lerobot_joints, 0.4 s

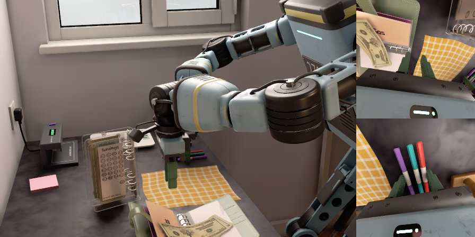R joints 92 32 -93 94 -110 77 -124, 486 -150 12, 0 0 -100, 15 -99 0, 55. L joints 99 33 -86 86 78 -84 61, 551 182 97, 1 -1 -100, 13 -99 1, 28. Torso joints 429. Base. Camera 600 1080 561, -7 -94 -32, -100 9 -2
{"right_j1.pos": 92.5, "right_j2.pos": 32.4, "right_j3.pos": -93.3, "right_j4.pos": 93.9, "right_j5.pos": -109.9, "right_j6.pos": 76.9, "right_j7.pos": -124.0, "right_grip.pos": 50, "left_j1.pos": 99.0, "left_j2.pos": 33.4, "left_j3.pos": -85.7, "left_j4.pos": 86.2, "left_j5.pos": 77.7, "left_j6.pos": -84.3, "left_j7.pos": 60.6, "left_grip.pos": 25, "t1.pos": 428.8, "forward.pos": 0.0, "left.pos": 0.0, "turn_left.pos": 0.0}

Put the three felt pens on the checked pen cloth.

{"right_j1.pos": 92.4, "right_j2.pos": 31.5, "right_j3.pos": -93.3, "right_j4.pos": 93.8, "right_j5.pos": -110.1, "right_j6.pos": 77.1, "right_j7.pos": -123.2, "right_grip.pos": 26, "left_j1.pos": 99.0, "left_j2.pos": 33.4, "left_j3.pos": -85.7, "left_j4.pos": 86.2, "left_j5.pos": 77.7, "left_j6.pos": -84.3, "left_j7.pos": 60.6, "left_grip.pos": 25, "t1.pos": 428.8, "forward.pos": 0.1, "left.pos": -0.2, "turn_left.pos": 0.0}
